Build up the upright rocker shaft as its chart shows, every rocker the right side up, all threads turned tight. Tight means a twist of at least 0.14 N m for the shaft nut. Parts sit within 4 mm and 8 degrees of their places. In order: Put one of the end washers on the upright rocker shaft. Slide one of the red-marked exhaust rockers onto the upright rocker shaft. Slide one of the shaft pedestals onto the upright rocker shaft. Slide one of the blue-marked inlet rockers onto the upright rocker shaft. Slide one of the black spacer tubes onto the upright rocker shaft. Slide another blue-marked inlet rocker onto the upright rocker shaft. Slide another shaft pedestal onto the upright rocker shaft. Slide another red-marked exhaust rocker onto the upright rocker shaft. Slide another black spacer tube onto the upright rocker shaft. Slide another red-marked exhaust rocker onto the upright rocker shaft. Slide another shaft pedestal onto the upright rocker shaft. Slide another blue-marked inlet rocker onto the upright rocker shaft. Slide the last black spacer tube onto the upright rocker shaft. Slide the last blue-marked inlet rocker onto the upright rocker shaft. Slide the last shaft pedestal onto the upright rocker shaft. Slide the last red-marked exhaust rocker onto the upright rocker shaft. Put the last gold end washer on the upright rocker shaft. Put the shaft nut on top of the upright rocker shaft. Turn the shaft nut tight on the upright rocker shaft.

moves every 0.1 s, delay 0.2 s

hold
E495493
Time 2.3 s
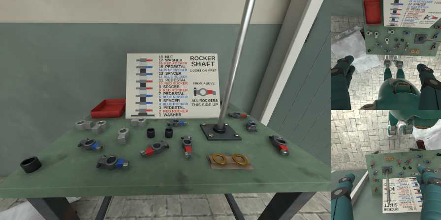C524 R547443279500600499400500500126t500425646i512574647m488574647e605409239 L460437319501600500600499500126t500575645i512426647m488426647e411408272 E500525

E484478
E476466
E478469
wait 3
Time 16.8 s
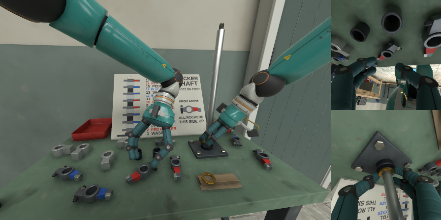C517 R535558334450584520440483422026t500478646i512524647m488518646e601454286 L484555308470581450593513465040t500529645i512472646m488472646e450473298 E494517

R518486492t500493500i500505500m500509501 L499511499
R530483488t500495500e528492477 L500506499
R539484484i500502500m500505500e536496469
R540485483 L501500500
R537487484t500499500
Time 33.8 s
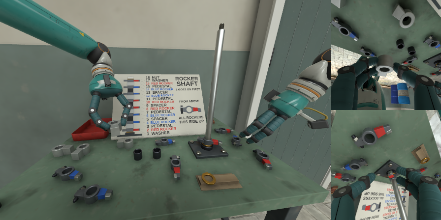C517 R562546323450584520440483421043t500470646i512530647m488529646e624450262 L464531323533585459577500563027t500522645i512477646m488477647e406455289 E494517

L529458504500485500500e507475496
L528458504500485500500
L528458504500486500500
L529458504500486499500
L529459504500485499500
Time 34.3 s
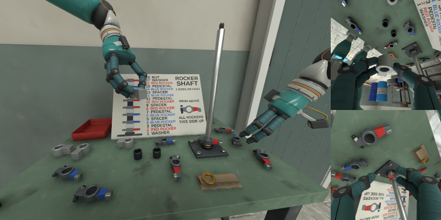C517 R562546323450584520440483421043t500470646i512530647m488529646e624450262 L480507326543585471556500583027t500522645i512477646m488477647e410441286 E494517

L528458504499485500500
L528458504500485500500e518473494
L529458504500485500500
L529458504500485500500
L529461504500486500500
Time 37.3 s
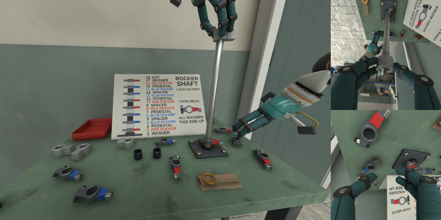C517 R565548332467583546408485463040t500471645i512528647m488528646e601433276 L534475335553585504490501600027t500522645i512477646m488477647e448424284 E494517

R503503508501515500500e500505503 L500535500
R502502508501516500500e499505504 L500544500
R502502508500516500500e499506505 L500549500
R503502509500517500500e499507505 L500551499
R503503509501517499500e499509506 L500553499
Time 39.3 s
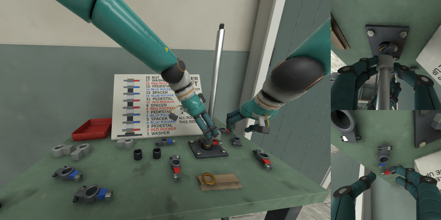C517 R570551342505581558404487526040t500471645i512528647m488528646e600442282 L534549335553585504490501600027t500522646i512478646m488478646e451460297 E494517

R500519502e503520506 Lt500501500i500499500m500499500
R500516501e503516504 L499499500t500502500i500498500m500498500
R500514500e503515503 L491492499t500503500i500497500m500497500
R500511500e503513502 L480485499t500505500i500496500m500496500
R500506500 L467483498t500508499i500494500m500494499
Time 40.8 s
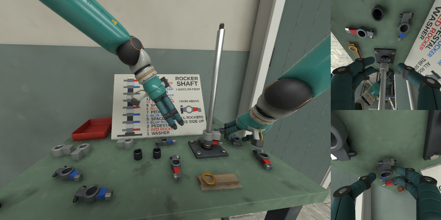C517 R569561343505581558405487527040t500471645i512528647m488528646e602452285 L505537333553585504490501600046t500533645i512469646m488469647e425447293 E494517

Ri500488498
Rt500507500i500487497
Ri500486496
Rt500503500i500487495
Rt500505499i500486494
Rt500508498i500486494
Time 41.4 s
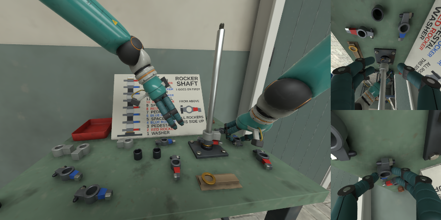C517 R569561343505581558405487527029t500477646i512517646m488528646e602452285 L505537333553585504490501600046t500533645i512469646m488469647e425447293 E494517

Rt500511497i500486494
Rt500514496
Rt500516495
hold
hold
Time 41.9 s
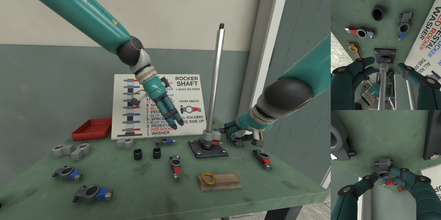C517 R569561343506581558405487527028t500477646i512516645m488528646e602452285 L505537333553585504490501600046t500533645i512469646m488469647e425447293 E494517

R500491500
R500480500e509490491
R499468500500499500500e516485484
R498459499500498500500e517480480
R497451499500496500500
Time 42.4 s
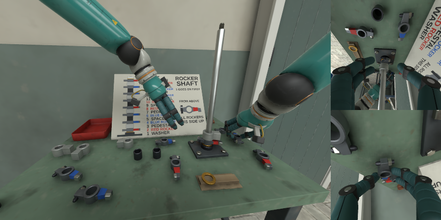C517 R569556343505581558405487527027t500479646i512518645m488528646e605448281 L505537333553585504490501600046t500533645i512469646m488469647e425447293 E494517

R496448499500494500500
R495447498500493500500
R495447498500493500500
R496447499500494499500
R496446499500493499500
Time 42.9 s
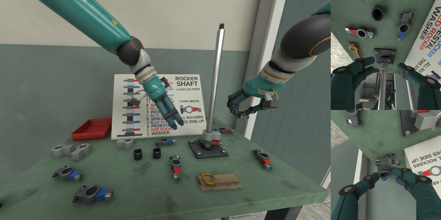C517 R567528343499581559402487517027t500479646i512518645m488528646e614436266 L505537333553585504490501600046t500533645i512469646m488469647e425447293 E494517

R495446499500492500500e517502478
R495447498500490500500
R495449498500487500500
R493451498500484500500
R493459498500482499500
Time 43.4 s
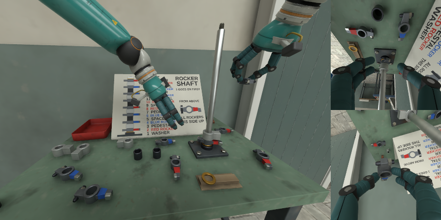C517 R564498342490581558401487501027t500479646i512518645m488528646e623437255 L505537333553585504490501600046t500533645i512469646m488469647e425447293 E494517

R494465499500482499500
R495469499500482500500
R494470499500481500500
R494471499500481499500
R493471499501481499500
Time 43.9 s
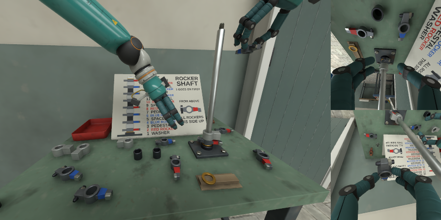C517 R560477341471581551406487468027t500479646i512518645m488528646e624437253 L505537333553585504490501600046t500533645i512469646m488469647e425447293 E494517

R492472498500482500500
R489473497500482500500
R481477495500481500500
R472482493500482500500
R465489491500484500500
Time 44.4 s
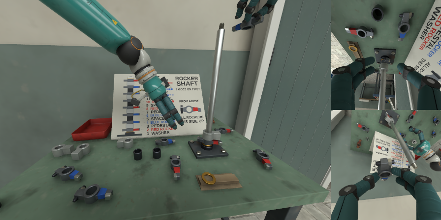C517 R554462339455581538423487437027t500479646i512518645m488528646e618431256 L505537333553585504490501600046t500533645i512469646m488469647e425447293 E494517

R463494490501486500500
R469498492501490500500
R477500494500493500500
R488500497
hold
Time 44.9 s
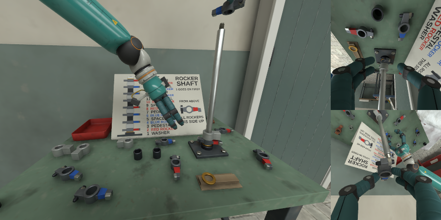C517 R537458334447581525442487420027t500479646i512518645m488528646e610426260 L505537333553585504490501600046t500533645i512469646m488469647e425447293 E494517

hold
hold
R501507498501500500500 L491504498500502500500t500499500m500501500
R501514497502500500500 L481508496500505500500t500494499i500504499m500505499
R501516498502500501500 L472512493500507500500t500497500i500503500m500503500
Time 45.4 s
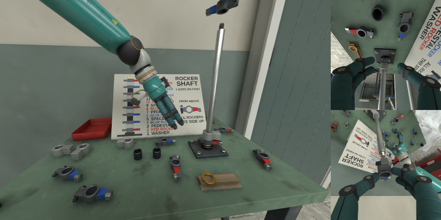C517 R535458334446581525443487419027t500479646i512518645m488528646e611426260 L505537333553585504491501600046t500533645i512469646m488469647e424447293 E494517

R502516499502500501500 L466514492501508500500t500495500i500504500m500504500
R501516499501500500500 L461516491501509500500t500488497i500509498m500510498
R500515500 L460517491500510500500t500498500i500501500m500502500
R500515500 L463516492500509500500t500503501i500498501m500498501
R500515500 L468514493500507500500
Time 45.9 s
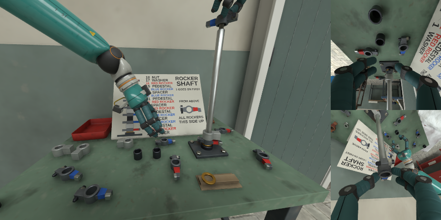C517 R535467333446580527444489418027t500479646i512518645m488528646e614429259 L487544329553585497505500600029t500522644i512476645m488477645e408455290 E494517

R501516499 L476510494500506500500
R501519500 L482507495500505500500m500499500
R500526500 L491504498
R500534500 L497502500
R500543500
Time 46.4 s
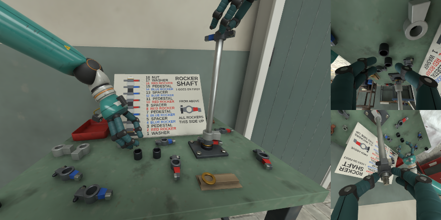C517 R535477333446580527443489418027t500479646i512518645m488528646e616431260 L473550325552585491517500598037t500528645i512473646m488473647e399460286 E494517

R500550500
R500553500
R500555500
R500555500
R500554500
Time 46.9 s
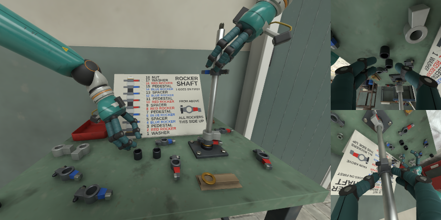C517 R535503333446580527443489418027t500479646i512518645m488528646e615436265 L473551325552585490517500598037t500528645i512473646m488473647e399460286 E494517

R501553500
R501552500
R500545500
R500536500
R500525500
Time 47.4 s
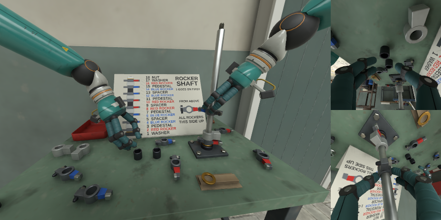C517 R535533333446580527443489418027t500479646i512518645m488528646e610444275 L473551325552585491517500598037t500528645i512473646m488473647e399460286 E494517

R500515500
R500507500
hold
hold
Rt500500499i500488496 L503508498
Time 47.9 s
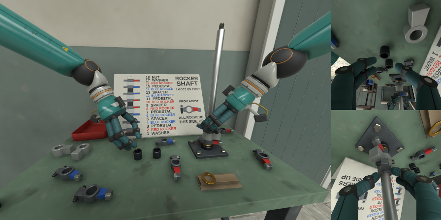C517 R535543333446579527443489418027t500479646i512518645m488528646e609447278 L473551325552585490517500598037t500528645i512473646m488473647e399460286 E494517

Rt500500499i500496499 L505516497e507507505
Rt500500499i500501500m500501500 L505519497
R502499500t500500499i500503500m500503500 L504517498
R509493496t500498500i500504500m500504500 L502515499
R518486491t500497500i500504500m500505500 L500511500
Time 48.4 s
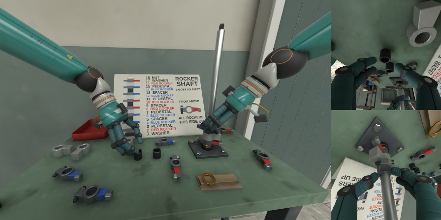C517 R535543333446580527443489418030t500477646i512519645m488529646e609448278 L475557324552585490518500598037t500528645i512473646m488473647e402464288 E494517

R529484485t500492500i500507501 L500506499
R537484482t500494500i500507501m500501500
R539485481m500497500
R536487481m500496500 L500500500
R528490485
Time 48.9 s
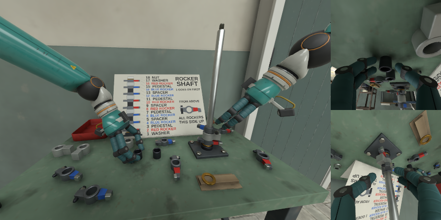C517 R550535326446579527443489418043t500470646i512527646m488533646e624448261 L475561324552585491518500598037t500528645i512473646m488473647e402467289 E494517

R521493490i500501500
R511496495
hold
hold
hold
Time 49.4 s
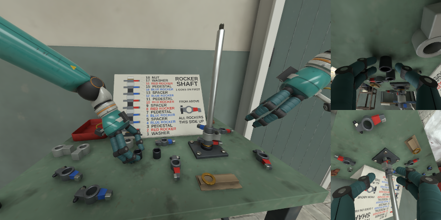C517 R561531320446579527443489418043t500469646i512529646m488530646e632451249 L475561324552585491517500598037t500528645i512473646m488473647e402467289 E494517

R500500500
Lt500495500i500505500m500505500
hold
Li500505500m500505500
Lt500496500i500505500m500505500
Lt500496500i500505500m500505500
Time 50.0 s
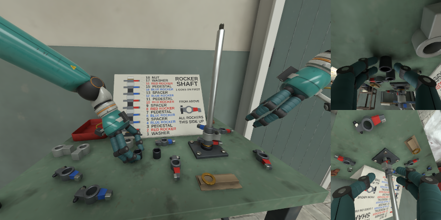C517 R561531320446579527443489418043t500469646i512529646m488529646e632451249 L475561324552585491517500598029t500524645i512477646m488477647e402467289 E494517

Lt500496500i500505500m500505500
Lt500496500i500505500m500505500
Lt500501500i500499500m500505500
Lt500497499i500502499m500502499
Lt500492497i500506498m500505498
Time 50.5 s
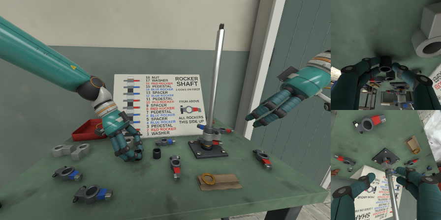C517 R561531320446579527443489418043t500469646i512529646m488529646e632451249 L475561324552585490517500598021t500520646i512482647m488483647e402466289 E494517

Lt500487495i500509497m500508497
Lt500486495i500510497m500509496
Lm500510496
Lt500488496i500510497
L500495500
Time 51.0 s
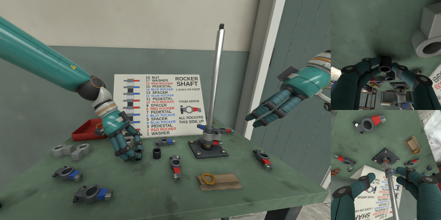C517 R561531320446579527443489418043t500469646i512529646m488529646e631451249 L475561324552585491517500598018t500518645i512482646m488484646e402467289 E494517

L500485500
L502474501
L505464501500499500500
L510456502500498500500
L517452503500497500500
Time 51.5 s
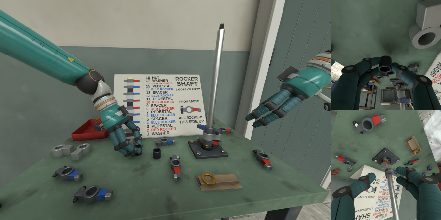C517 R561531320446579527443489418043t500469646i512529646m488529646e632451249 L475553324552585491517500599018t500519645i512482646m488484646e401459287 E494517

L520451504500496500500e510468497
L521451504500496500500e512467496
L521450504500496500500
L522450503500496500500
L522451503500497500500
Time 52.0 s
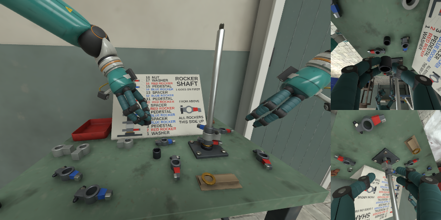C517 R561531320446579527443489418043t500469646i512529646m488529646e632451249 L485526326553585495510500599018t500519645i512482646m488484646e406442285 E494517

L522451504500497500500
L521450504500496500500
L521450504500496500500
L522450504500496500500
L522451504500496500500e521478493
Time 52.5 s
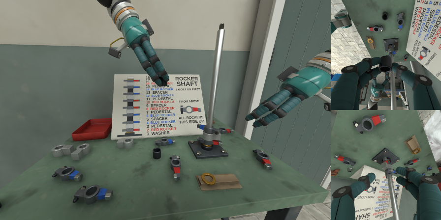C517 R561531320446579527443489418043t500469646i512529646m488529646e632451249 L497498328553585499503500600018t500519645i512482646m488484646e414428282 E494517

L522451504500496500500e523479493
L523451504500496500500e524482494
L528455505500496500500e529485497
L535462506500496500500e537490500
L541472508500497500500e542496502
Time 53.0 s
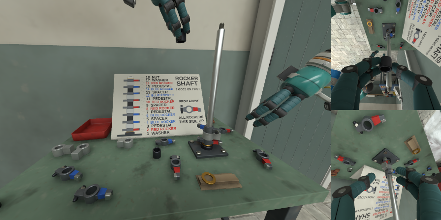C517 R561531320446579527443489418043t500469646i512529646m488529646e632451249 L510471330553585502496500600018t500519645i512482646m488484646e427418278 E494517

L543483508500498500500e544502504
L538491507500498499500
L529498505
L518500503
hold
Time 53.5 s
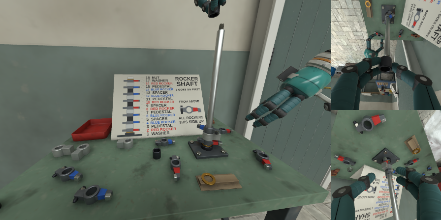C517 R561531320446579527443489418043t500469646i512529646m488529646e631451249 L531460334553585504491500600018t500519645i512482646m488484646e449419280 E494517

L501500501
hold
hold
L500505500499499503500
L501509501499499505500
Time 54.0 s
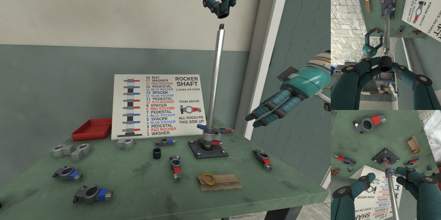C517 R561531320446579527443489418043t500469646i512529646m488529646e632451249 L534460335553585505491500600018t500519645i512482646m488484646e451420281 E494517

L501511501499500505500
L500513500
L500514500499500501500
L500514500
L500515500
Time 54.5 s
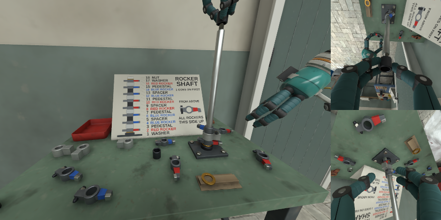C517 R561531320446579527443489418043t500469646i512529646m488529646e631451249 L534465335548588503490501600018t500519645i512482646m488484646e454422282 E494517

L500515500
L500515500
L499516500
L499520500
L500526500
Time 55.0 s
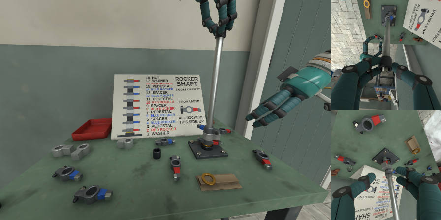C517 R561531320446579527443489418043t500469646i512529646m488529646e632451249 L534474335547588503490502600018t500519645i512482646m488484646e452424283 E494517

L500536500
L500544500e499512507
L500550500
L500552500
L500552500
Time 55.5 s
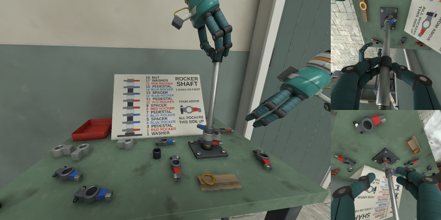C517 R561531320446580527443489418043t500469646i512529646m488529646e632452249 L534493335547588503490502599018t500519645i512482647m488484646e451430287 E494517

L500553500
L500553499
L500550499
L500543499
L500535500
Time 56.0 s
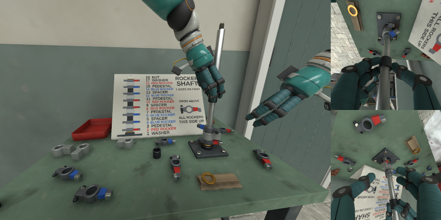C517 R561531320446579527443489418043t500469646i512529646m488529646e632451249 L534522335547588503490502599018t500519645i512482647m488484646e452444293 E494517

L500524500
L501515500
L500507500
hold
hold
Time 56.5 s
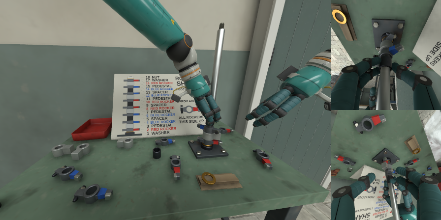C517 R561531320446579527443489418043t500469646i512529646m488529646e632451249 L534537335547588503490502599018t500519645i512483647m488484646e454451295 E494517

Lt500494498i500505498m500504499
Lt500499500i500501500m500501500
Lt500501500i500498500m500499500
Lt500502500i500497500m500497500
Lt500503500i500496500m500496500
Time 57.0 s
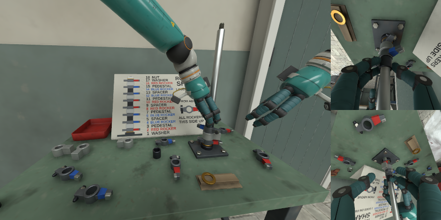C517 R561531320446579527443489418043t500469646i512529646m488529646e632451249 L534537335547588503490502599020t500520646i512482647m488483647e454451295 E494517

Lt500508500i500492500m500491500
Lt500509500i500491500m500490500
Lm500492500
hold
hold
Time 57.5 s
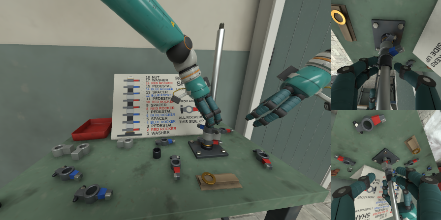C517 R561531320446579527443489418043t500469646i512529646m488529646e632451249 L534537335547588503490502599038t500529646i512473647m488474647e454451295 E494517

hold
hold
L496497499
L487490499
L475484499
L464484498
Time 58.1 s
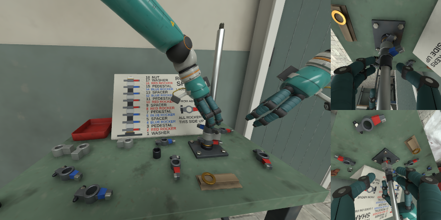C517 R561531320446579527443489418043t500469646i512529646m488529646e632451249 L533536335547588503490502599043t500530646i512470647m488471647e451449295 E494517

L456489496
L451494493500500499500
L449501489499500498500
L450507487498500498500e456496491
L451512485498499498500
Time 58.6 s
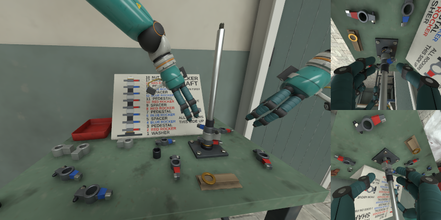C517 R561531320446579527443489418043t500469646i512529646m488529646e632451249 L510530332548588504490502599043t500530646i512470647m488471647e429441292 E494517

L452512485498499498500
L451513485498499498500
L451513485498499498500
L452513485498499498500
L452512485498499498500
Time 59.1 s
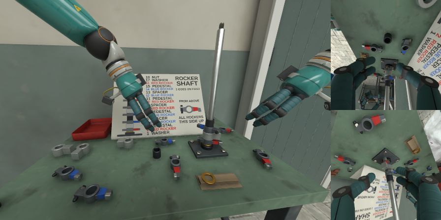C517 R561531320446579527443489418043t500469646i512529646m488529646e632451249 L483536324552586502488505599043t500530646i512470647m488471647e404443284 E494517

L451513485498499498500
L451513485498500498500
L452513485498500498500
L452513485498499498500
L454512486498499498500
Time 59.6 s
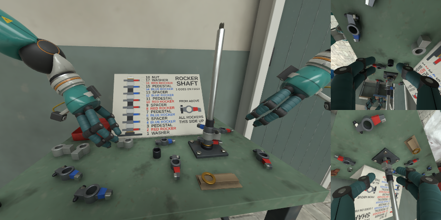C517 R561531320446579527443489418043t500469646i512529646m488529646e632451249 L456543315555583500487509599043t500530646i512470647m488471647e383451270 E494517

L458511488499499498500
L466509490499499498500e486506481
L474507492
L484505495499500500500
L493502498
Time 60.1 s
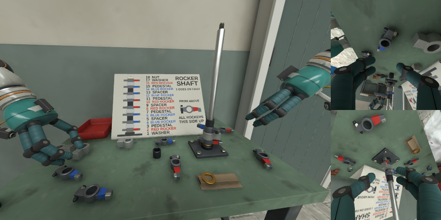C517 R561531320446579527443489418043t500469646i512529646m488529646e632451249 L434549308559581499485512598043t500530646i512470647m488471647e372455258 E494517

hold
L501500500500500500500
L501500500
L503505500t500497499i500502499m500502499
L506513499t500494499i500505499m500505499
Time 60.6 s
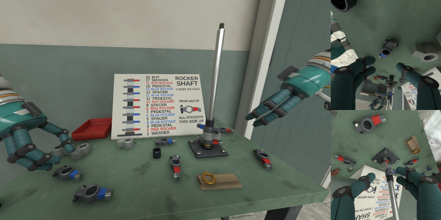C517 R561531320446579527443489418043t500469646i512529646m488529646e632451249 L431550307559581498485513598043t500530646i512470647m488471647e371456257 E494517

L508517497t500498500i500502500m500502500
L506517497t500501500i500500501m500499500
L504515499
L502514500i500499500
L501510499
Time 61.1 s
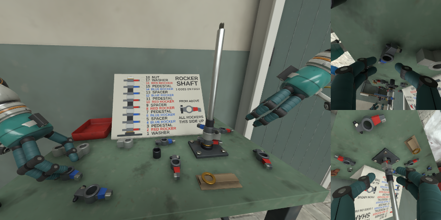C517 R561531320446579527443489418043t500469646i512529646m488529646e632451249 L434558306559581498485513598039t500528645i512472647m488473646e373460261 E494517

hold
hold
hold
Lt500492501i500506502
Li500512498
Li500513497
